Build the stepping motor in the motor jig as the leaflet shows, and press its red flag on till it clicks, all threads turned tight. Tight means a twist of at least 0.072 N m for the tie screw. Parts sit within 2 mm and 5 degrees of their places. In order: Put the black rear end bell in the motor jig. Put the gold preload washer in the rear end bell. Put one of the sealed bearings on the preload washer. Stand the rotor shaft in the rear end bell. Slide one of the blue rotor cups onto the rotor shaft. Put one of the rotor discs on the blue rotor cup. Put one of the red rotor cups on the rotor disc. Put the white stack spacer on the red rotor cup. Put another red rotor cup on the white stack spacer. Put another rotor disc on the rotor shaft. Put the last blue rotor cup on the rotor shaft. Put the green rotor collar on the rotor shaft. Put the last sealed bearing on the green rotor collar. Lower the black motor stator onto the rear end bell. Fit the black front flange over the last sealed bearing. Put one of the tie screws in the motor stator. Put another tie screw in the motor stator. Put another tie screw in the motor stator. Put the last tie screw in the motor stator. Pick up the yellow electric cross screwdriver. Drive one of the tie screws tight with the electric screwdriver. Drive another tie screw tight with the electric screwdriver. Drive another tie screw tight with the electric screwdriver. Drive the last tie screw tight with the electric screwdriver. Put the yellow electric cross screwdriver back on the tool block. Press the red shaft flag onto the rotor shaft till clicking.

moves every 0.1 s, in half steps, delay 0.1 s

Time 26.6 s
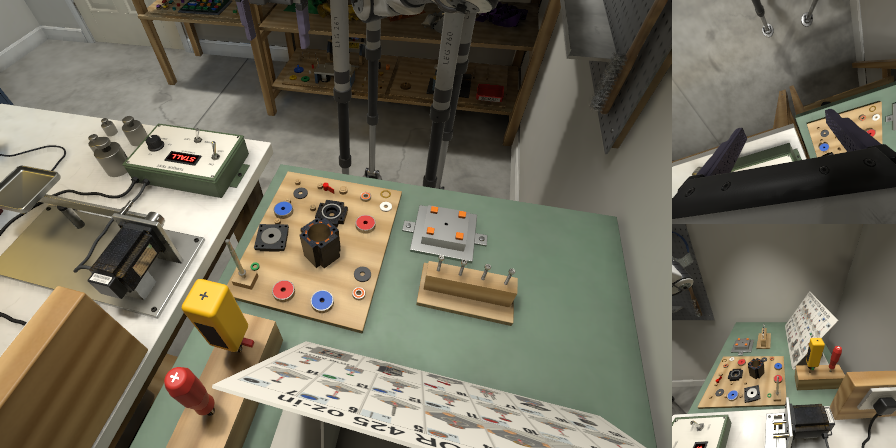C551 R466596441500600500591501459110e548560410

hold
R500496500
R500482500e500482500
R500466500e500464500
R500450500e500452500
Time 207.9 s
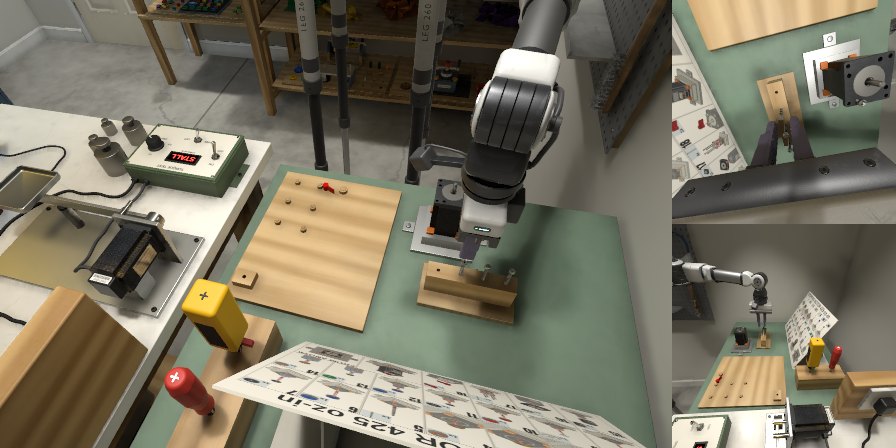C551 R539622331500600501529499596018e572558416

R500512500
hold
hold
hold
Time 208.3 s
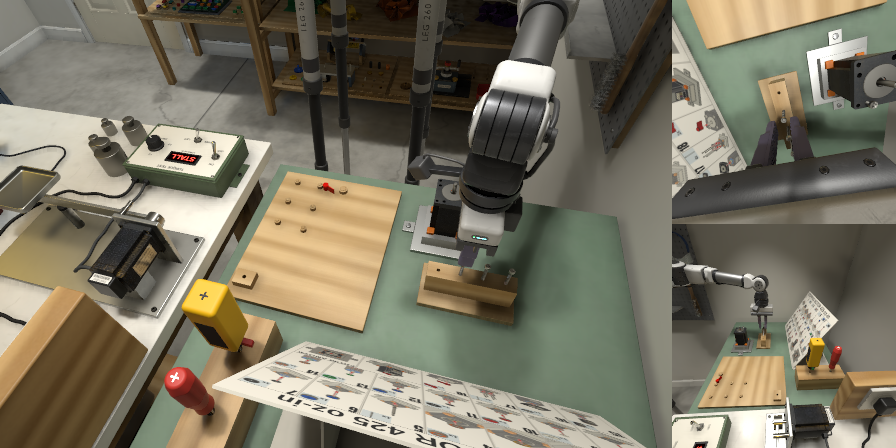C551 R539625330500600500529500596018e571560415

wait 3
R501510498
R501518498
R500524500
R500518500
R500512500
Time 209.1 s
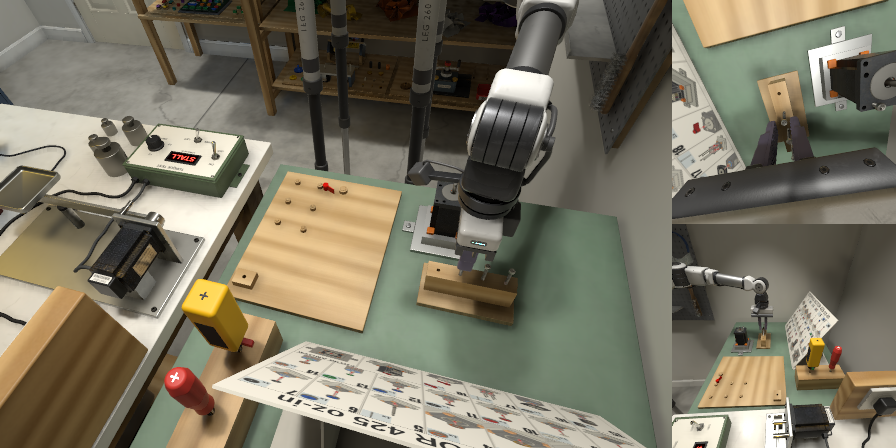C551 R539628330500600500529500596018e571561415

R500504500
hold
R500500500500500500481
hold
R500500500
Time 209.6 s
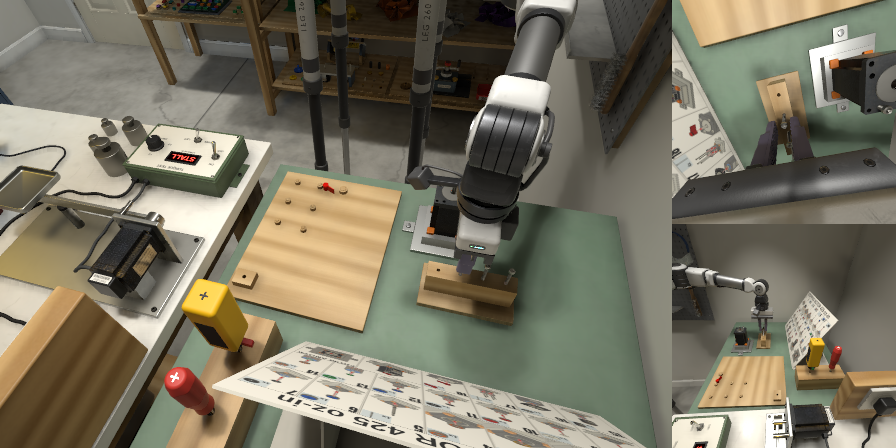C551 R539629330500600500529500596018e571562415

hold
hold
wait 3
R500488500
R500474500
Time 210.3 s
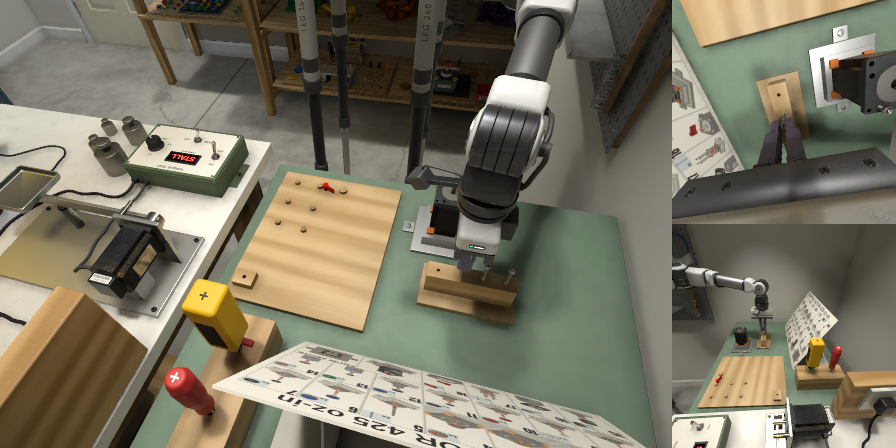C551 R539629330500600500529500596007e571562415

R500454500
R499440502
R498428508500496500500
R497424518500494500500
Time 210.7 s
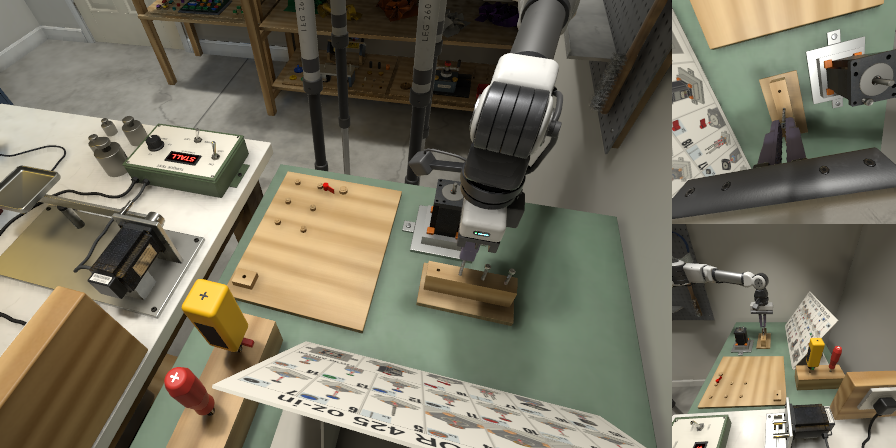C551 R539621330500600500529500596007e571558415

R494422542500486500500
R490422568500478500500
R488434588502472501500
R487452592502472501500
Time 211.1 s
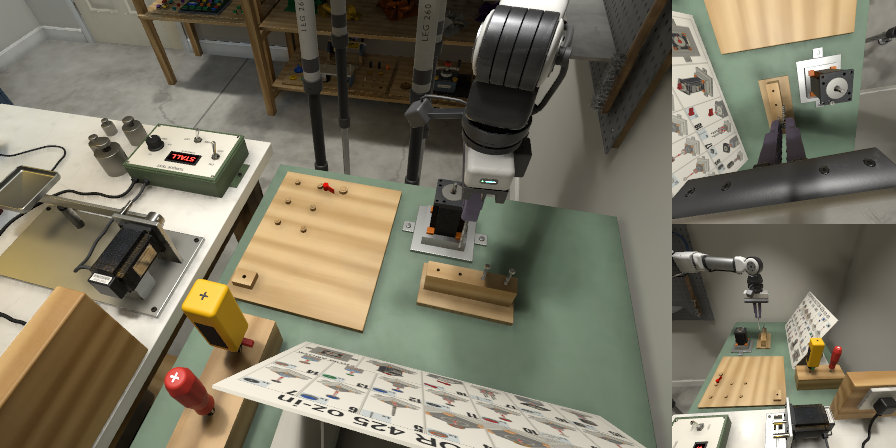C551 R538606338500600499520501598007e574549422

R489480580502476501500
R490504562502484501500
R496520536
R498522514
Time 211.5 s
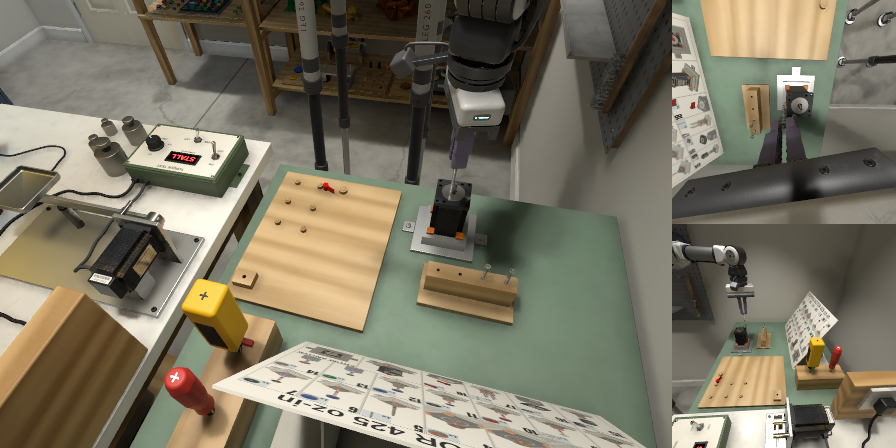C551 R536600354501600500504500600007e579543434

R499514502
hold
hold
hold
hold
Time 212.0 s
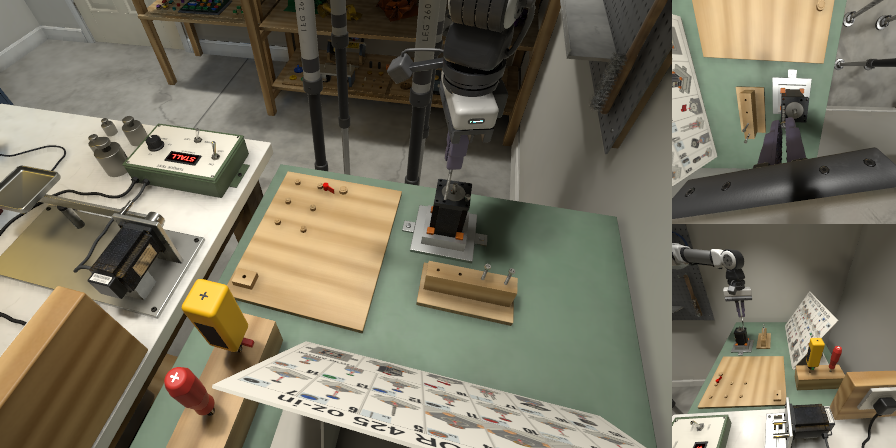C551 R536603356500600501503499600007e580544435

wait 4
R500506500
R498512501
R498514501
R500512500
R500508500
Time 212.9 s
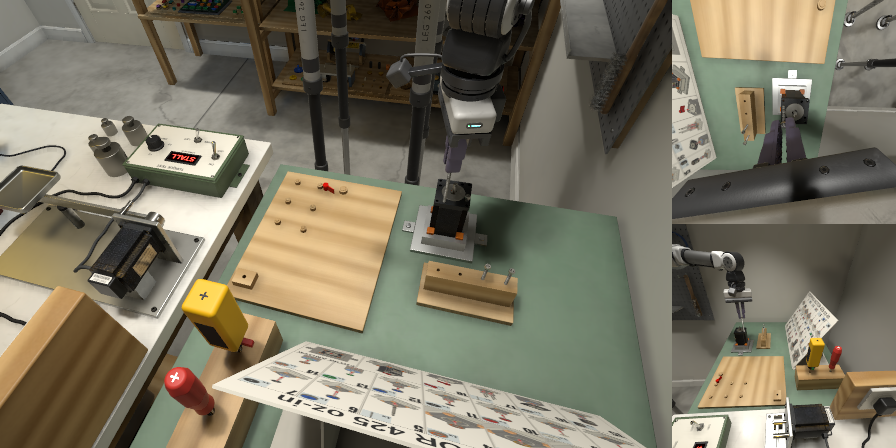C551 R535605356500600501503499600007e580545435

hold
hold
hold
R500510500
R500524500
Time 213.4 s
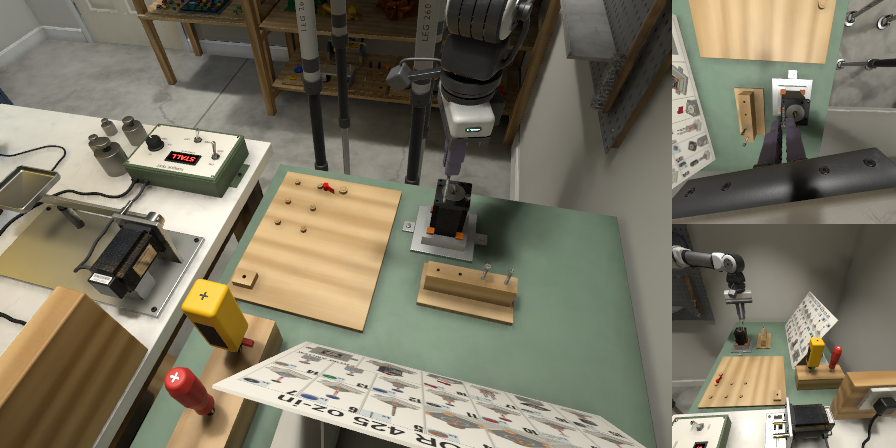C551 R535606356500600501503499600007e580545435

R500544500
R500558500
R500562500
R500556500
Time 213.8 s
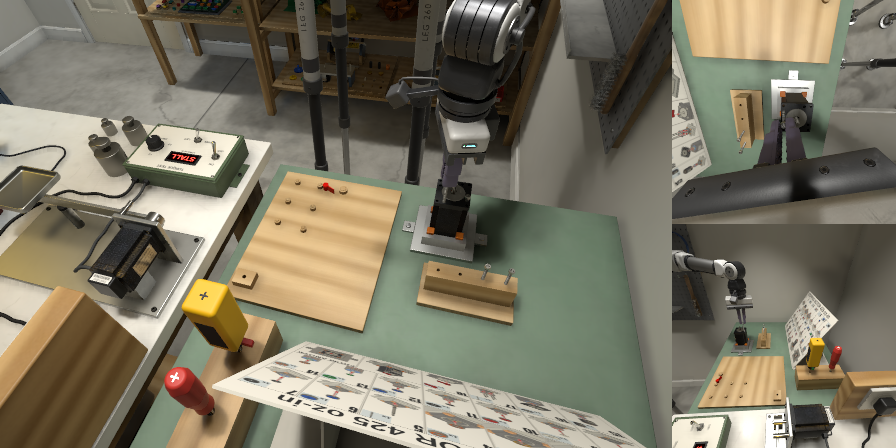C551 R535613356500600501503499600007e581549434

R500542500
R500526500
R500512500
hold
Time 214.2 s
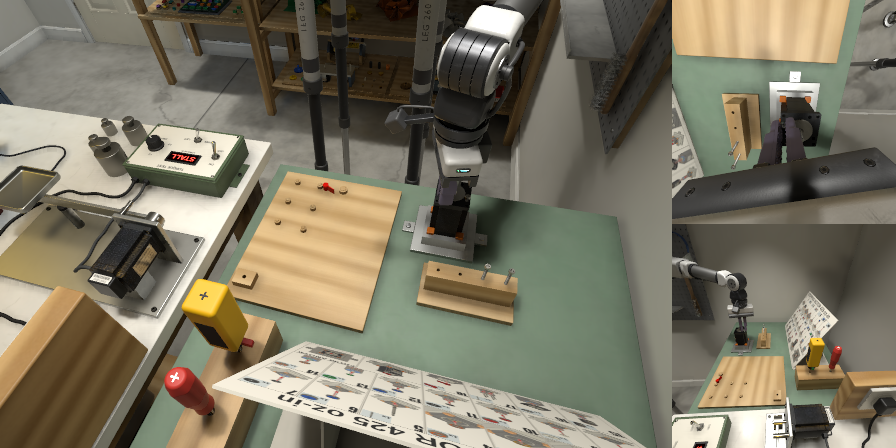C551 R535623356500600501503499600008e582553433

hold
R502502501500500500510
R502502501498500499508
hold
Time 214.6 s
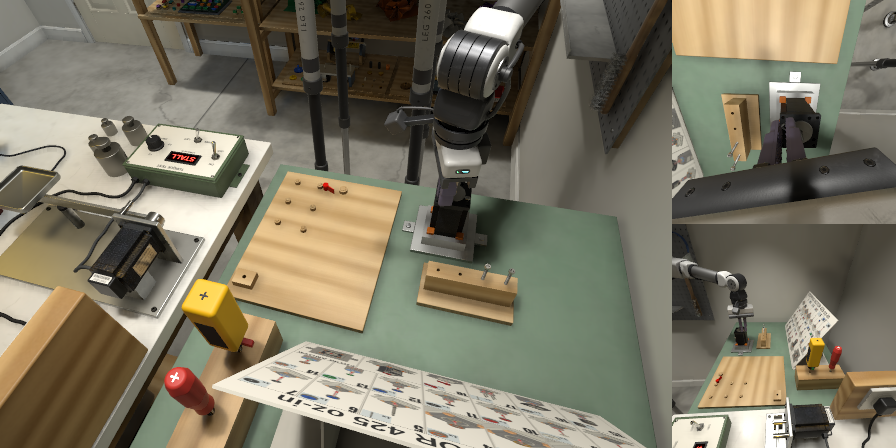C551 R535623356500600501503499600007e582553433

R501502498500500500500
hold
R500500500
hold
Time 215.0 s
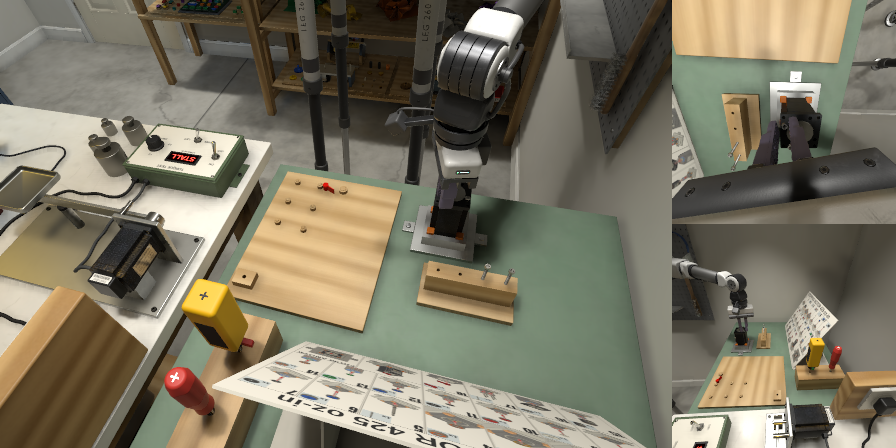C551 R535623356500600500503500600015e582554433

hold
hold
R500488500
R501474498500500500503
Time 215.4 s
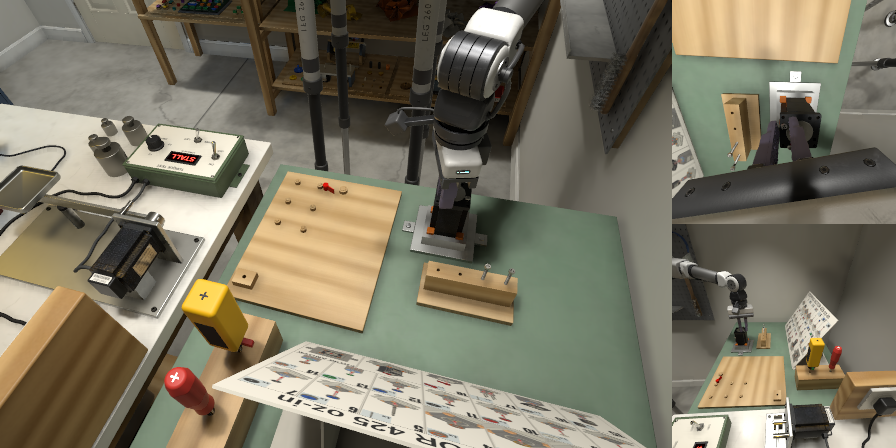C551 R535623356500600500503500600015e582554434

R504462493
R508460481500502500500
R518474453500504500500
R530494426500508500500
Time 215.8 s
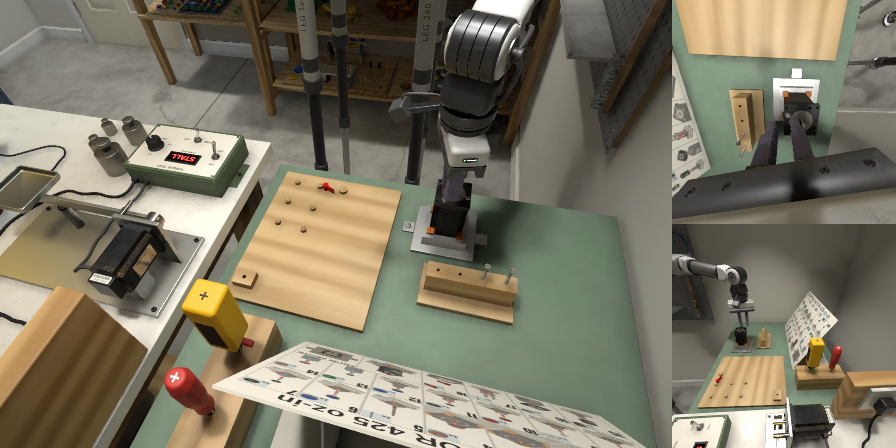C551 R537616353500600500504500600018e581551433

R540514406500510500500
R544526402500510500500
R538534413
R529536431498504499500
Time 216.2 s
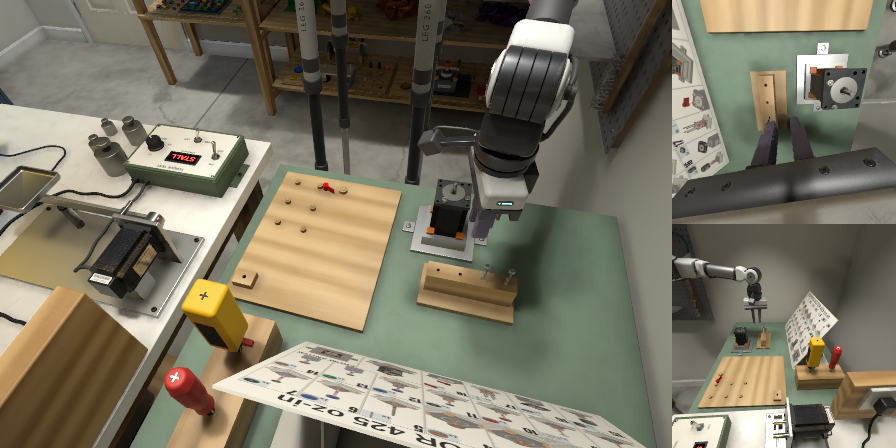C551 R544619335500600501510499599018e575555422

R516532459
R509526484
R503516497
hold
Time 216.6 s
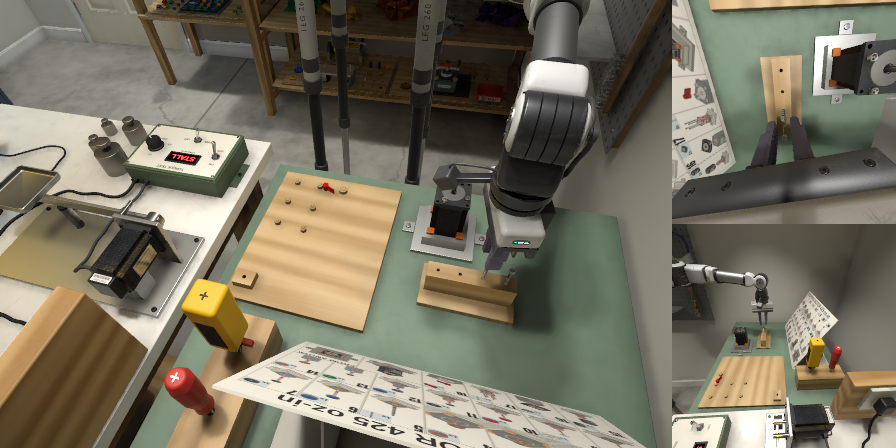C551 R547625328500600500511500599018e571560415

hold
hold
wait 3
R500510500
R500520500
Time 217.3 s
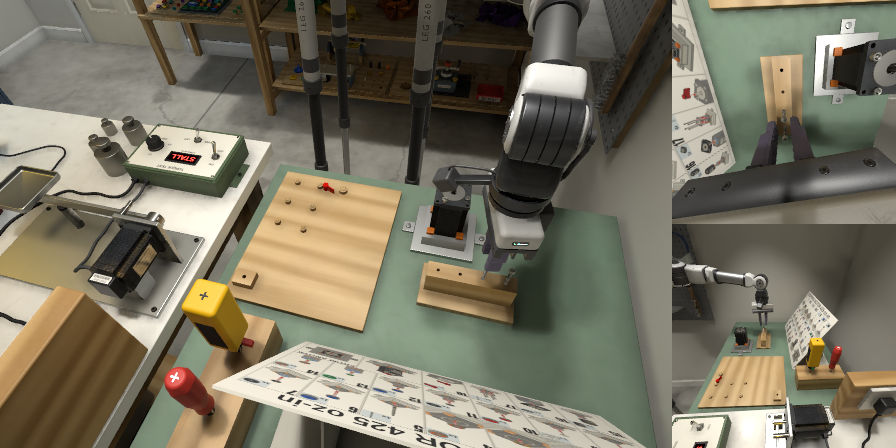C551 R547625327500600500511500599018e571560415

R500524500
R500520500
R500512500
hold
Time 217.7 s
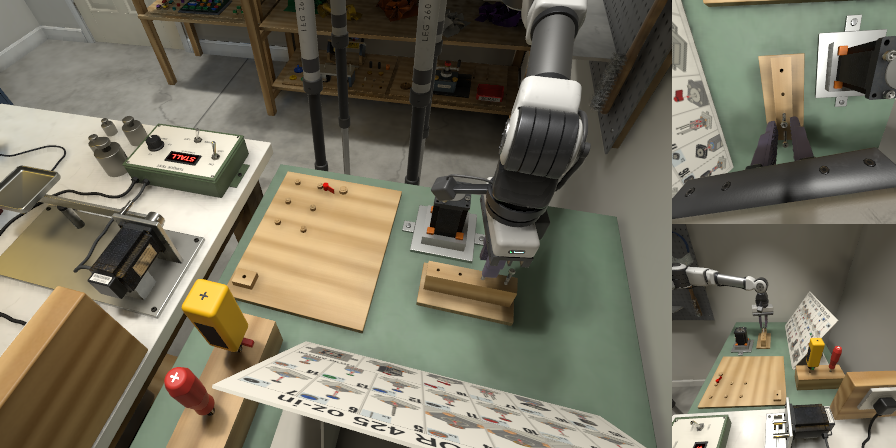C551 R547629328500600500511500599018e572562415

hold
R500500500500500500481
hold
hold
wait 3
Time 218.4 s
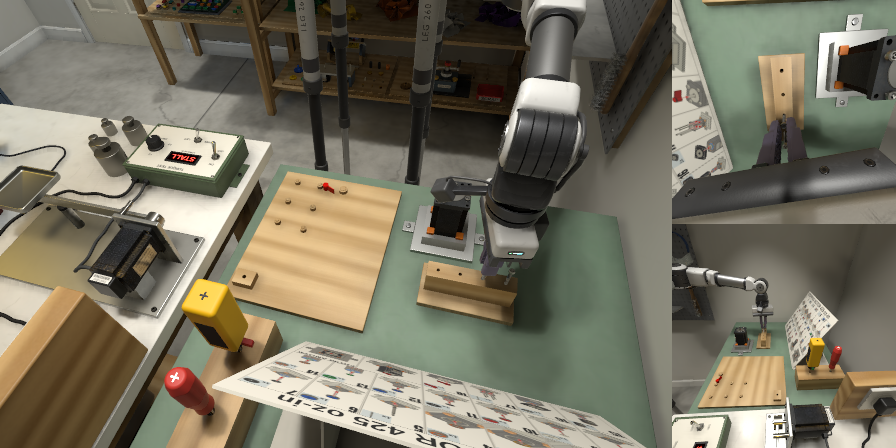C551 R547630327500600500511500599008e572562415

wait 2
R500488500
R500474500
R500452500
R501438502
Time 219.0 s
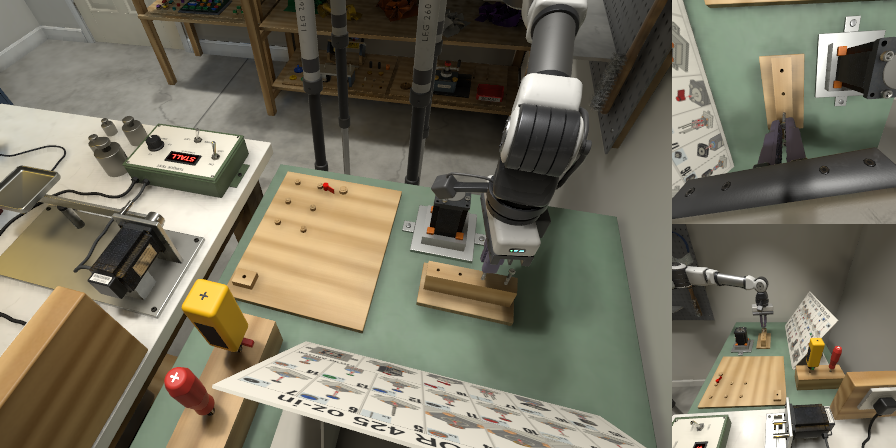C551 R547627327500600500511500599007e571561415

R499428510
R499424525
R496420549502496501500
R495420574502494501500
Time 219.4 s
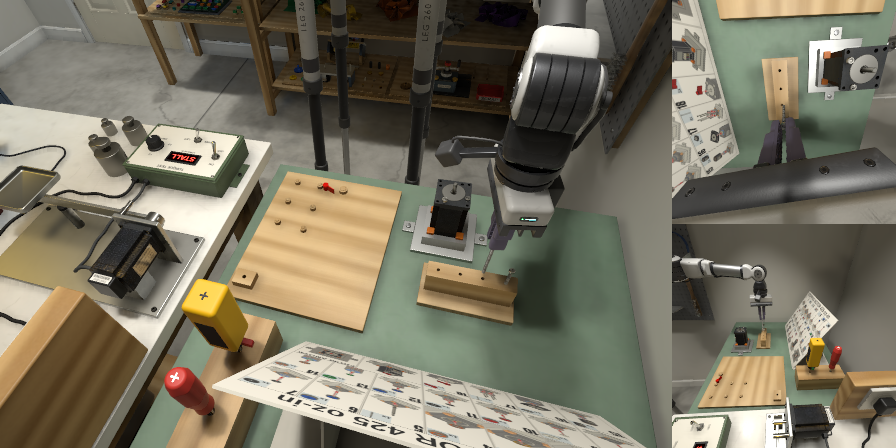C551 R547613330500600499511501599007e572554418

R491428593500492500500
R491440602500492500500
R492458606502492501500
R492478604502494501500
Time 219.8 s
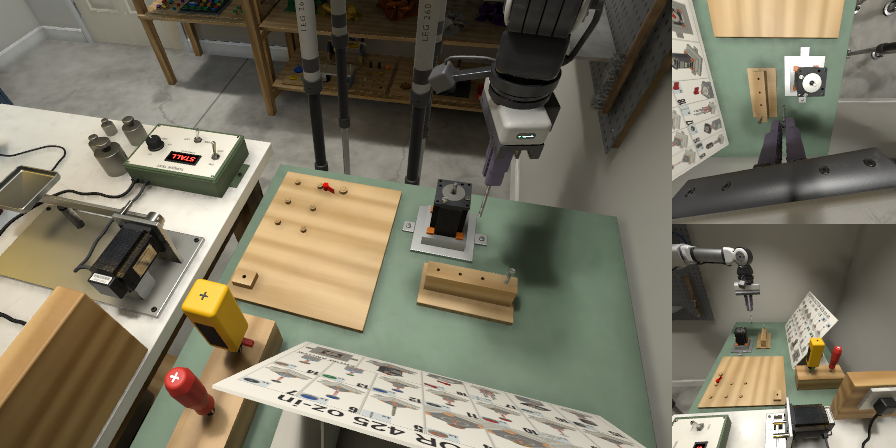C551 R546599347501600499507501600007e578544432

R494510584502496501500
R496534557
R496540526
R499532510
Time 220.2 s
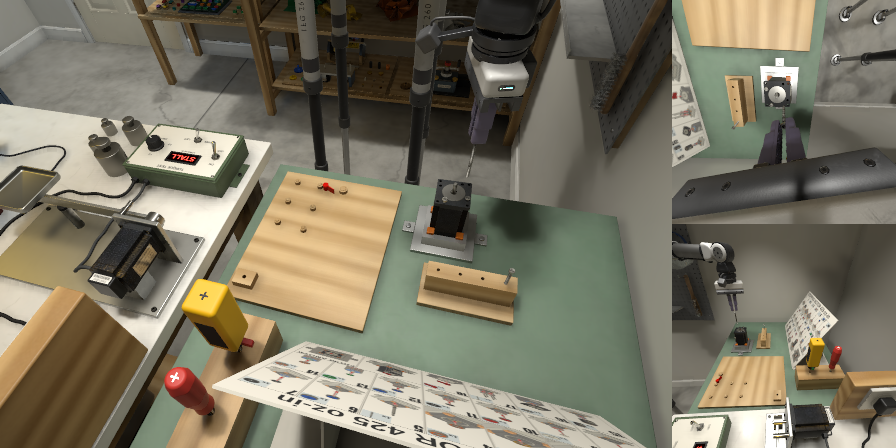C551 R545598363501600499504501600007e583542446

R499516502
R500506500
hold
hold
hold
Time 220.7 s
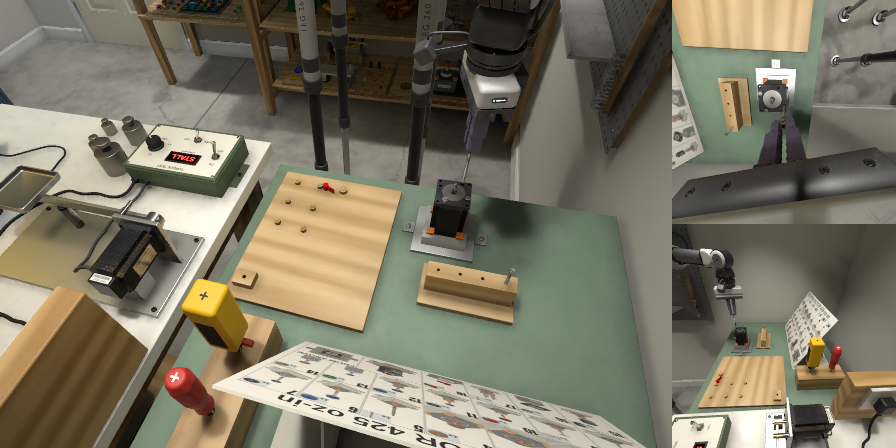C551 R545603365500600500503500600007e584544447

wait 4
R500506500
R501510498
R501512498
R500510500
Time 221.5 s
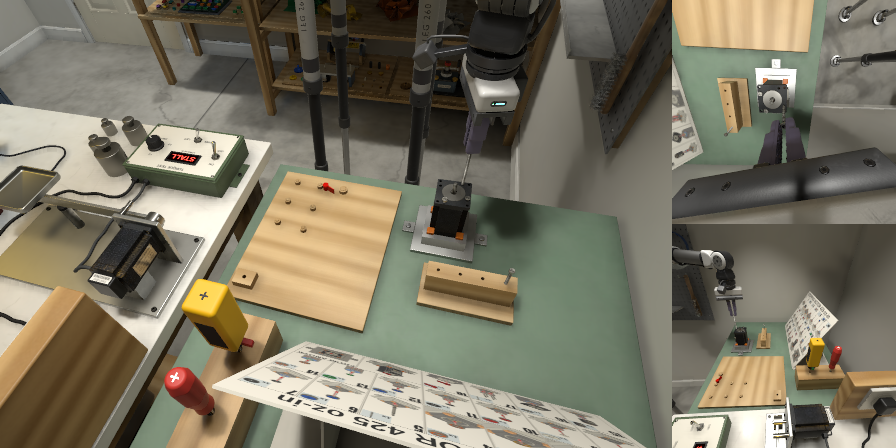C551 R545604365500600500503500600007e584544447

R499508502
hold
hold
hold
R500510500
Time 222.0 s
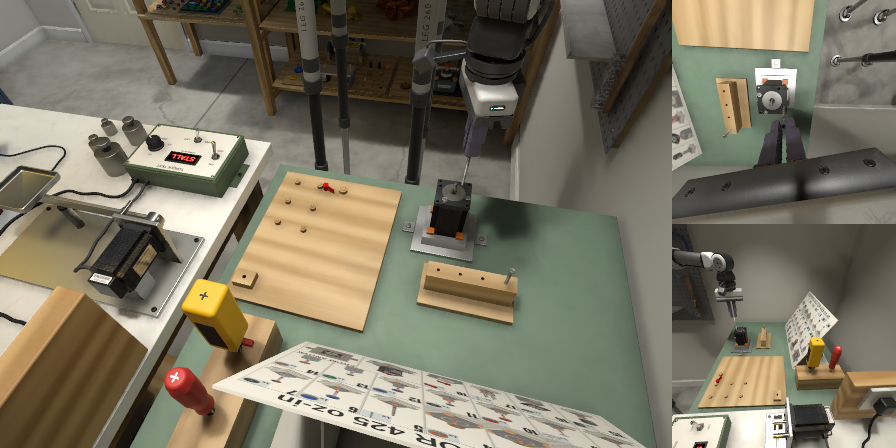C551 R545606365500600500503500600007e585545447

R500524500
R500544500
R500558500
R500562500
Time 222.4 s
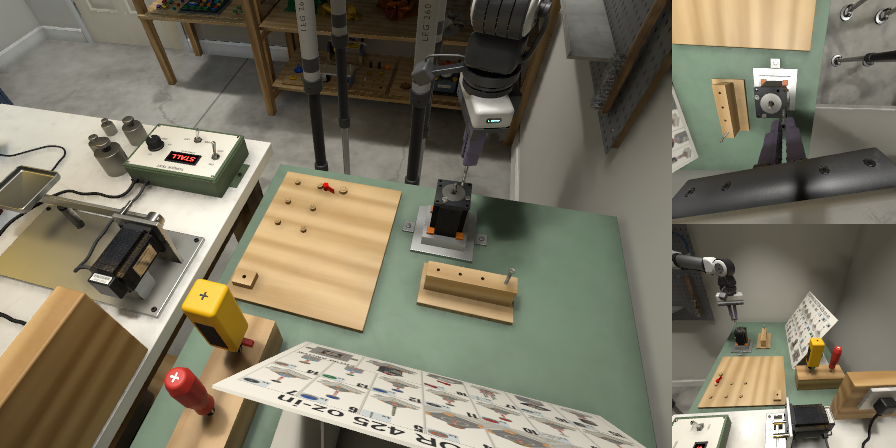C551 R545612365500600500504500600007e585547446

R500556500
R500542500
R500526500
R500512500
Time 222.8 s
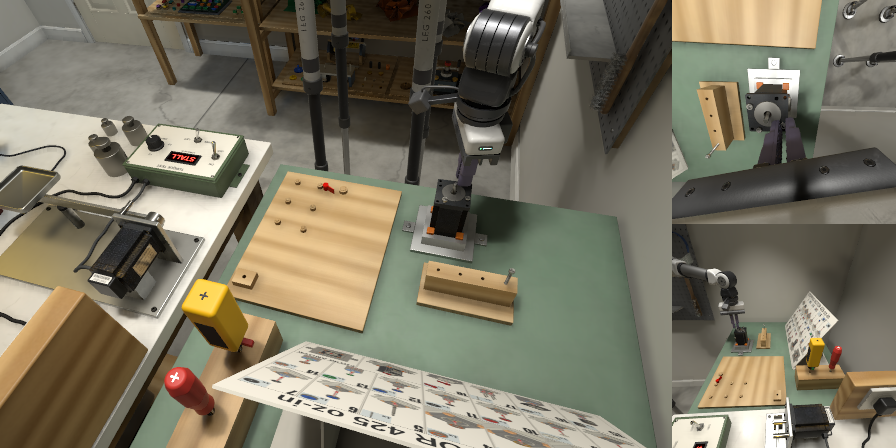C551 R545622365500600500503500600007e586553445

hold
hold
R498500499500500500510
R498500499500500500509
hold
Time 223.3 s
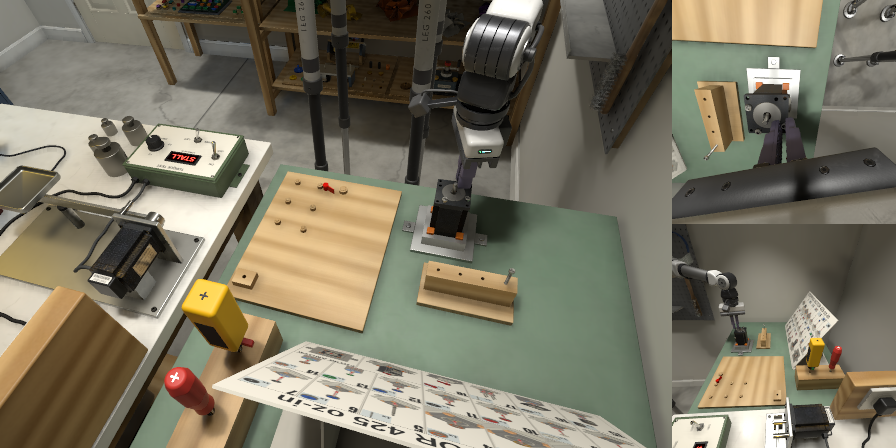C551 R545623365501600500503500600007e586553445

R500502500
hold
hold
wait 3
R500488500
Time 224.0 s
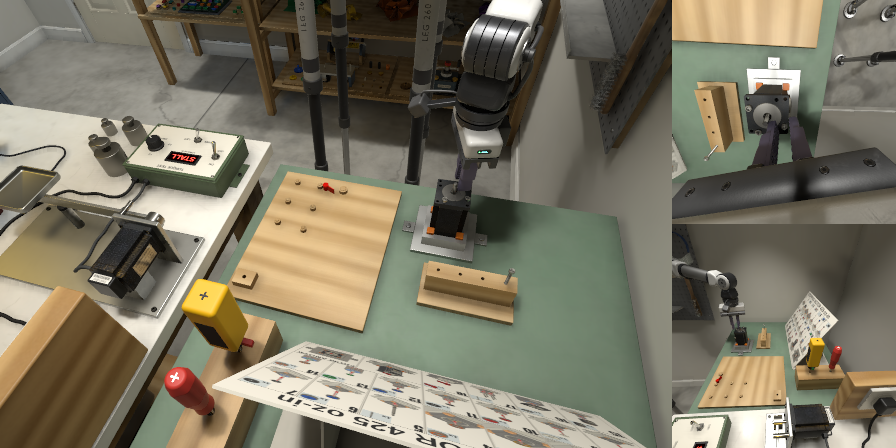C551 R545623365500600500503500600016e586553445

R501474498
R502460492
R506456481
R514466452
